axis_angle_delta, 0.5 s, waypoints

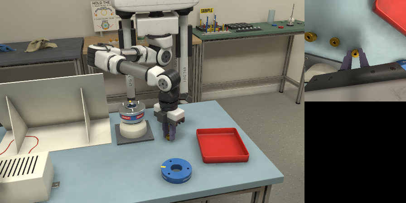R 719 -28 19, -1 0 -100, 80 60 -1, 21. Base. Camera 1557 -156 588, -89 7 -45, 10 99 -4

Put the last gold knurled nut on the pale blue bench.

position: 0.0 0.0 -0.1; gripper: 4.2
base: 0.0 0.0 0.0
